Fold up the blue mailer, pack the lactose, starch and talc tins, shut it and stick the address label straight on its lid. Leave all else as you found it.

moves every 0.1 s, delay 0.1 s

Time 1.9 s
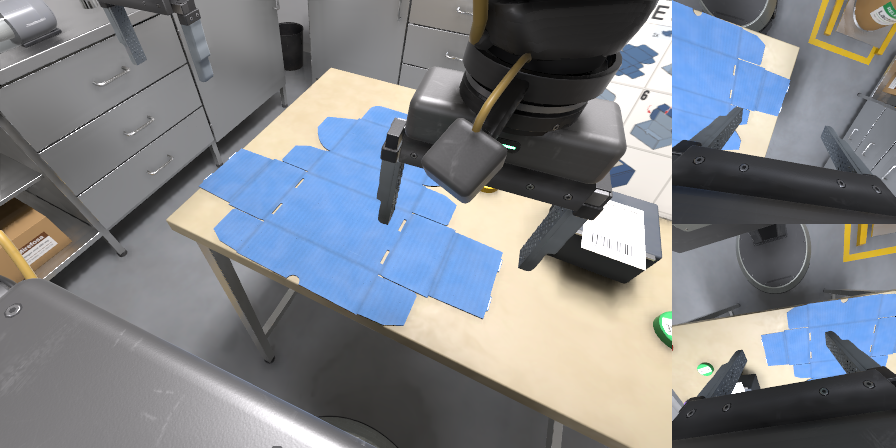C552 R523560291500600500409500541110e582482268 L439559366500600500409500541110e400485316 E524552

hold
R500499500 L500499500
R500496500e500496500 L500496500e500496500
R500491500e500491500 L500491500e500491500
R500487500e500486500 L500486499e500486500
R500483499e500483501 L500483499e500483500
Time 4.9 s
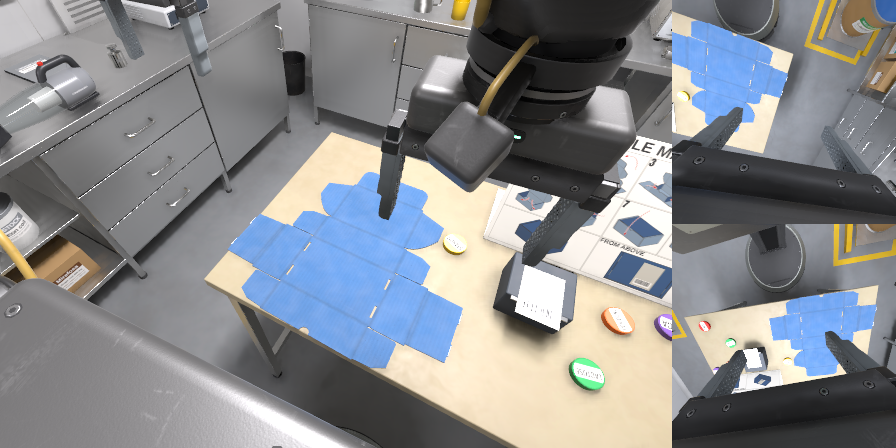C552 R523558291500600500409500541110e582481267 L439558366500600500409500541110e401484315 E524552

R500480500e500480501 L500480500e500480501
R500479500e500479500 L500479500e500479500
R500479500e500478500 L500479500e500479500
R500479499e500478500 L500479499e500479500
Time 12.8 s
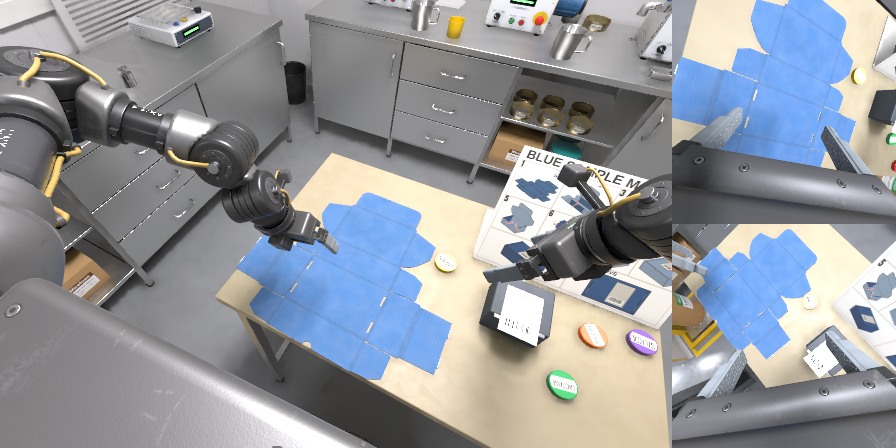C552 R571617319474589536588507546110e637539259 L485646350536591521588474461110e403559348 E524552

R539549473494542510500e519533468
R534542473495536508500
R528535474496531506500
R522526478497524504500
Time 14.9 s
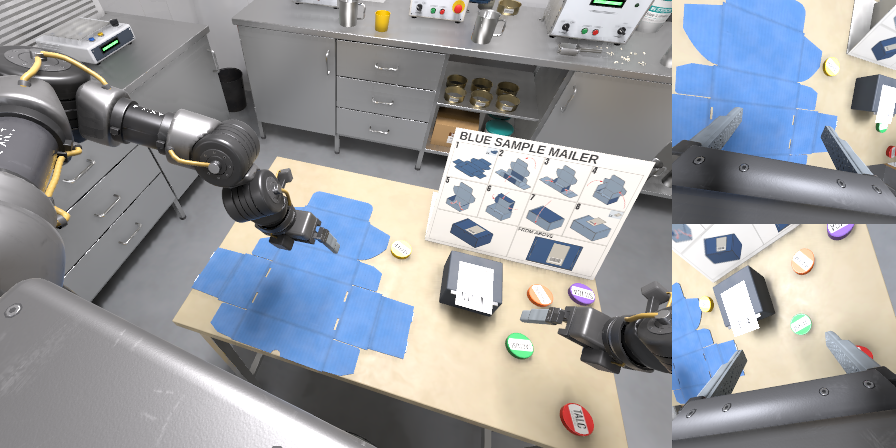C552 R595646301492591541588525461110e648559239 L485646350536591521588474461110e404559348 E524552

R501500499 B503500425
B503500423
B503500420
B503500419
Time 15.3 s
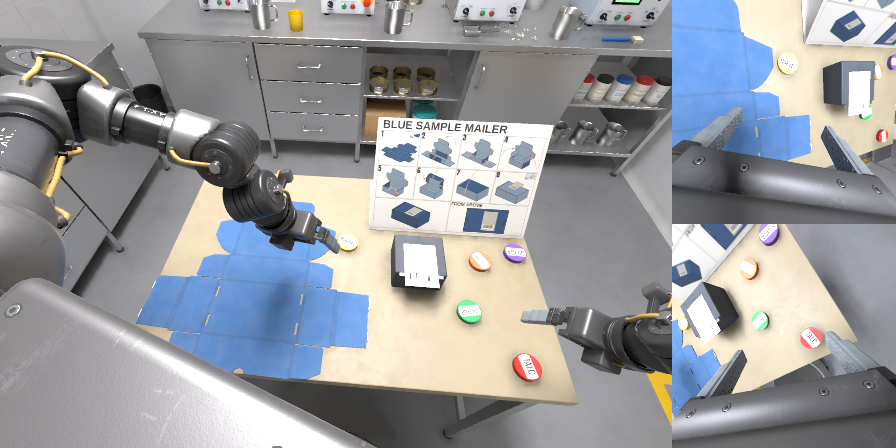C552 R595646301492591541588526461110e648559238 L485647350536591521588474461110e404559348 E524552

B503500420
B503500422
B503500425
B503500429
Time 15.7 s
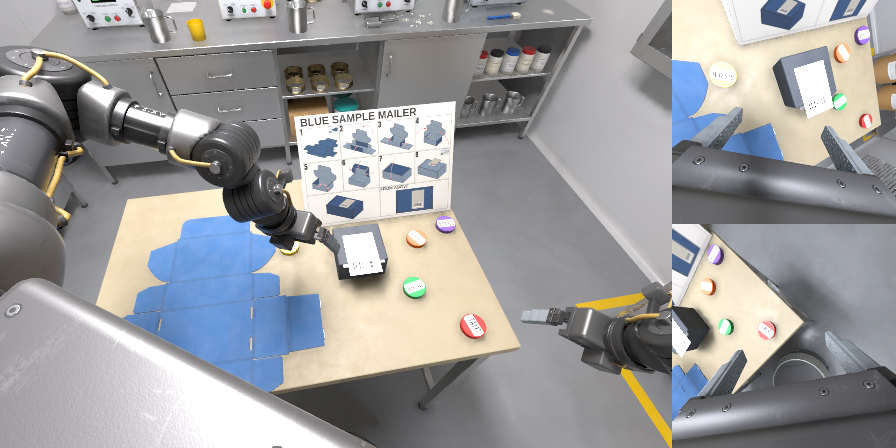C552 R595646301492591541588526461110e648560238 L485647350536591521588474461110e404559348 E524552

B503500433
B503500439
B503500446
L499500500 B502500454
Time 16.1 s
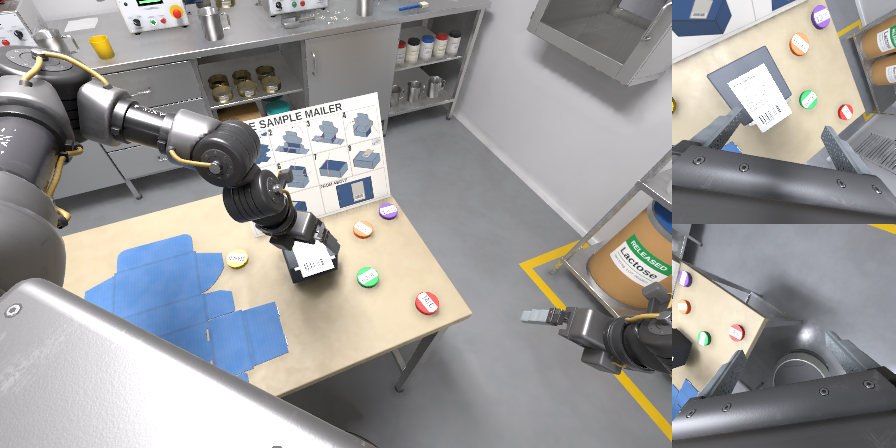C552 R595646301492591541588526461110e648560238 L485646350536591521588474461110e404559348 E524552

R499500501 B501500463
B501500472
B501500481
L498500500 B501500491
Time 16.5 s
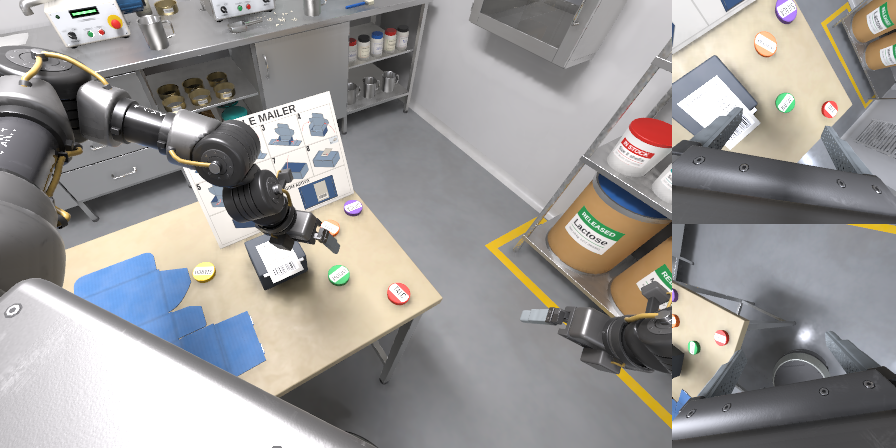C552 R594647301492591541588526461110e647560239 L485646350536591521588474461110e403559348 E524552

R499500501 L498500500 B498500498
B490500502
B479500505
B469500507
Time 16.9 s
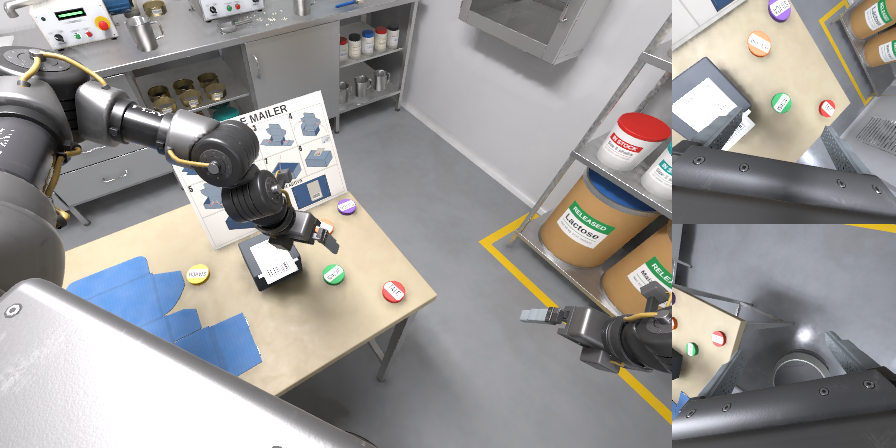C552 R594647301492591541588526461110e647559238 L485647349536591521588474461110e403559346 E524552

B461500509
B452499511
R499499499 B445499512
B441499511
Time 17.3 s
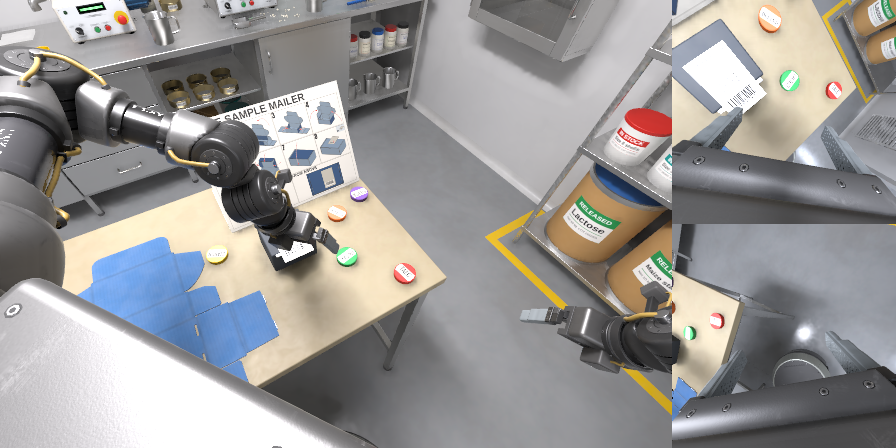C552 R594647301492591541588526461110e647560239 L485647350536591521588474461110e403559348 E524552

B437499511
B433499512
B431499512
B433499512
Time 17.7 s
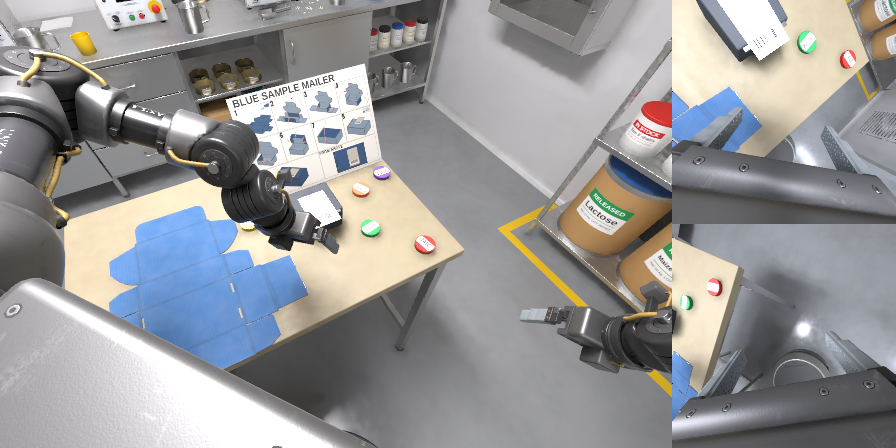C552 R594647301492591541588526461110e647560239 L485647350536591521588474461110e403559347 E524552

B435499512
B439500511
B445500509
B452500509
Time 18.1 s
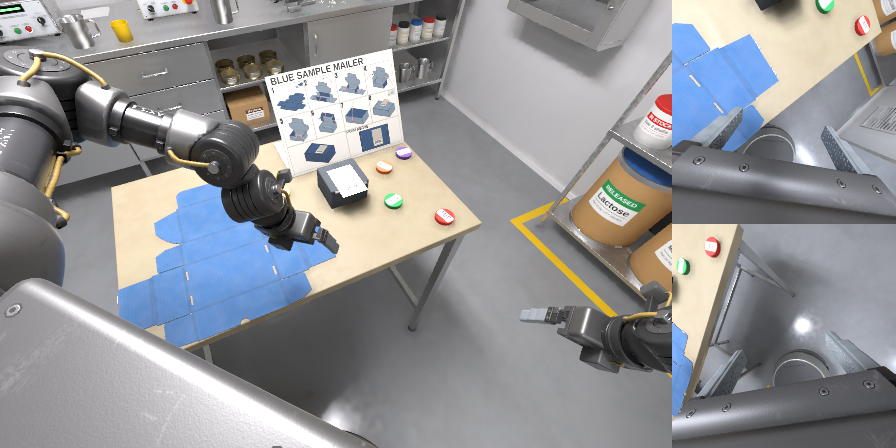C552 R595646301492591541588525461110e648560240 L485646350536591521588474461110e404559348 E524552

B459500509
B468500507
B477500505
B487500503
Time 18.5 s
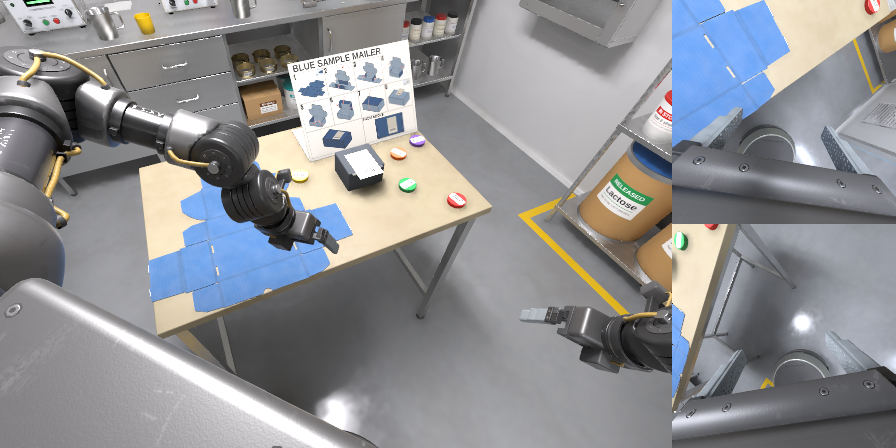C552 R595646301492591541588526461110e648560240 L485646350536591521588474461110e403559349 E524552

B496500503
B503500509
B508500520
B511500532
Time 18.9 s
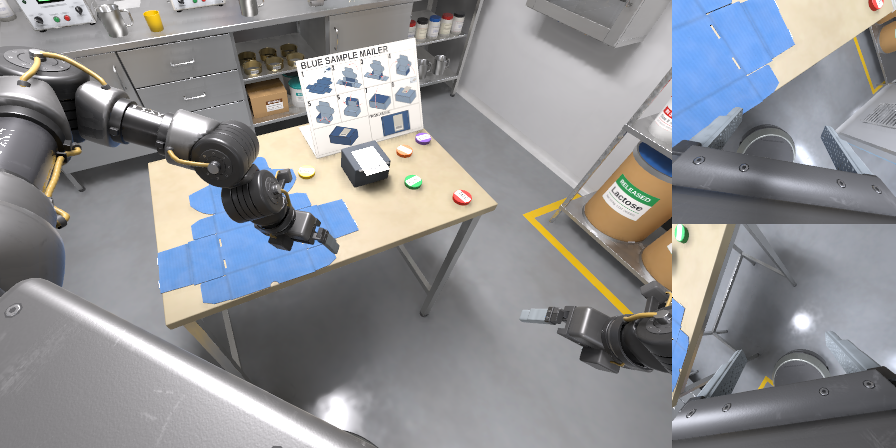C552 R594646301492591541588526461110e647560240 L485646350536591521588474461110e403559348 E524552

L497500501 B514500543
R498499501 B518501553
R498500502 B520501561
B522501567
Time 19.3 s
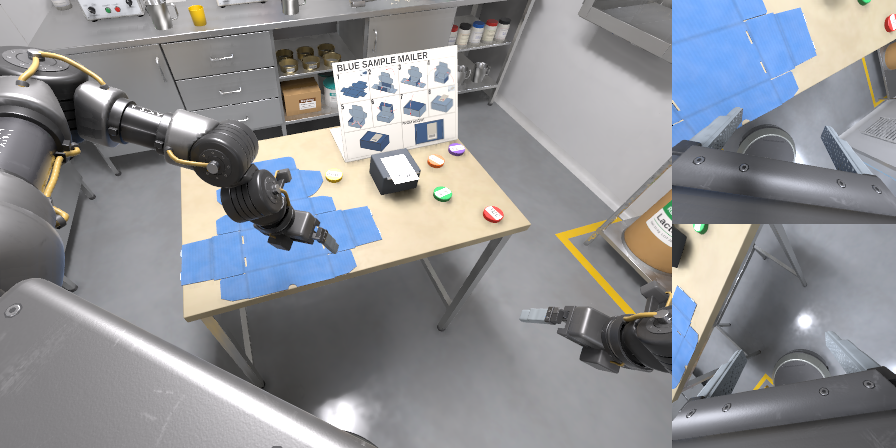C552 R594646301492591541588526461110e647560240 L484646350536591521588474461110e403559348 E524552

L500501501 B524501571
B525502576
B525502578
B525502577
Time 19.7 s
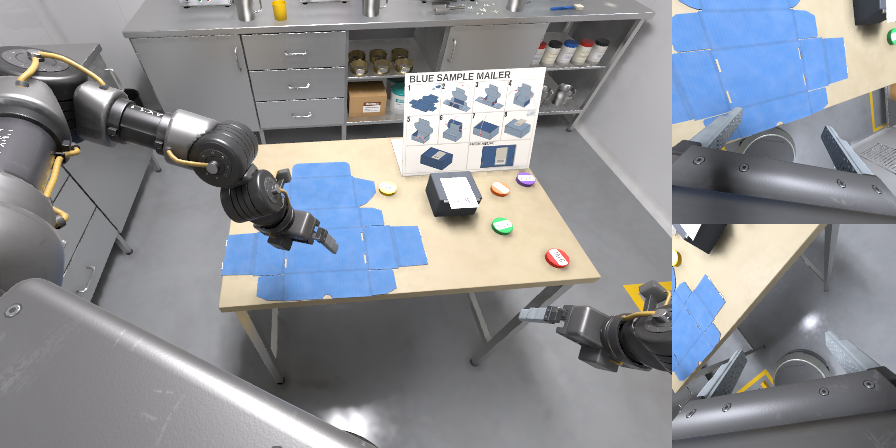C552 R594647302492591541588526461110e647560246 L484646350536591521588474461110e399559346 E524552

L498500500 B524502573
B523501569
B522501564
B519501558
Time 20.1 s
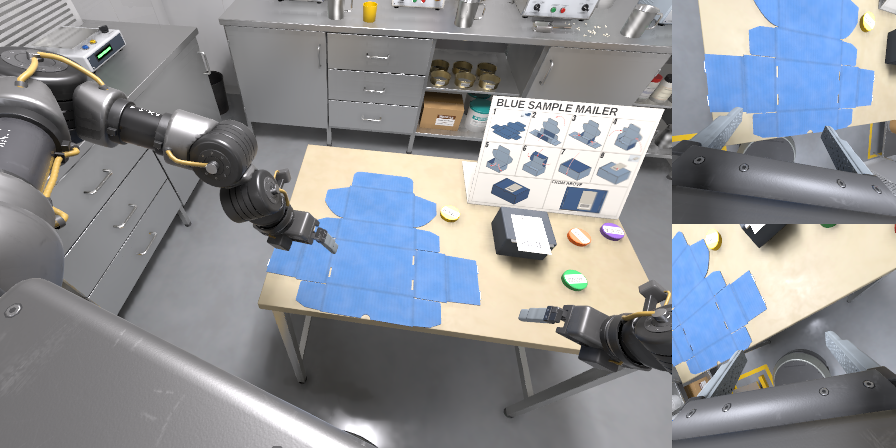C552 R594647301492591541588526461110e647560239 L484647350536591521588474461110e403559347 E524552

B516501550
L500499499 B512501538
R500499498 L501499499 B509500527
B505500516
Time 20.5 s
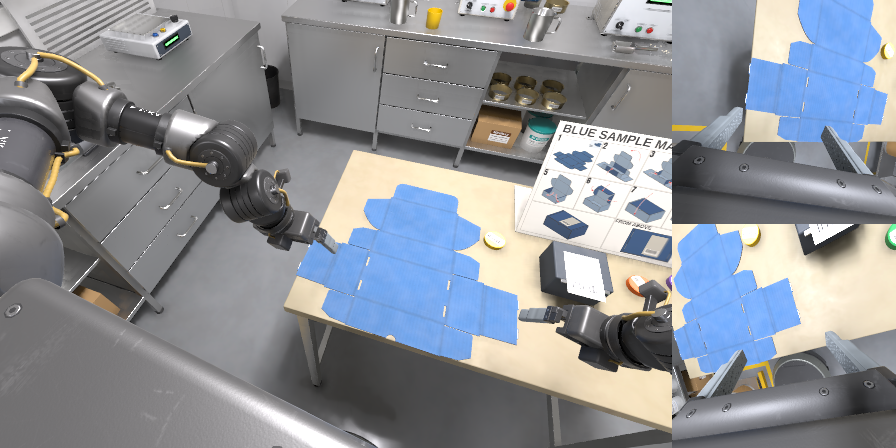C552 R594647301492591541588525461110e647560239 L484647350536591521588474461110e403559347 E524552

R502499497 L502499498
hold
hold
L500500500
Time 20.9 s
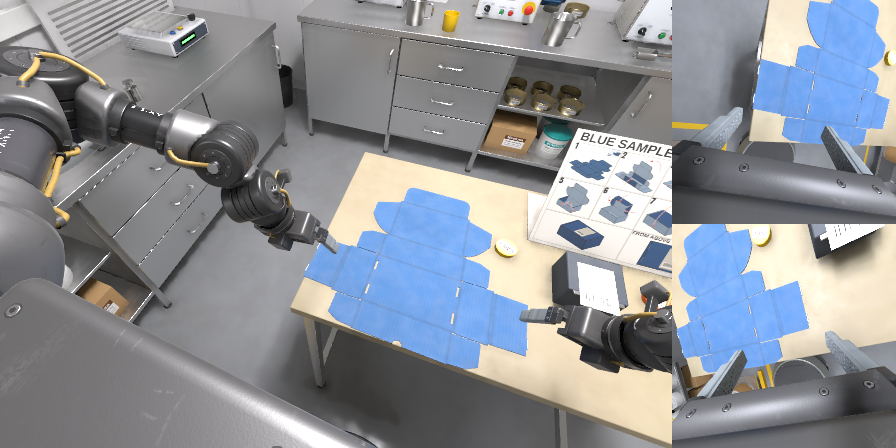C552 R594646301492591541588526461110e647559239 L485646350536591521588474461110e403559348 E524552

hold
hold
hold
hold
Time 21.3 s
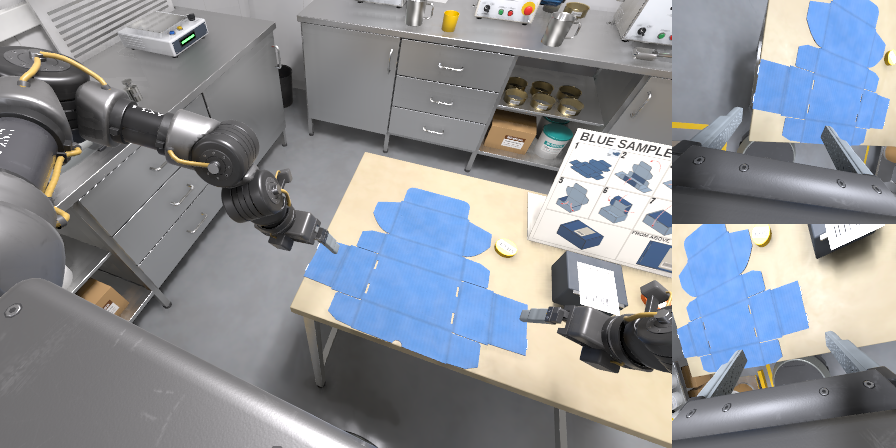C552 R594646301492591541588526461110e648560239 L485647350536591521588474461110e403559348 E524552

E494502
E473510
E442522
E415533
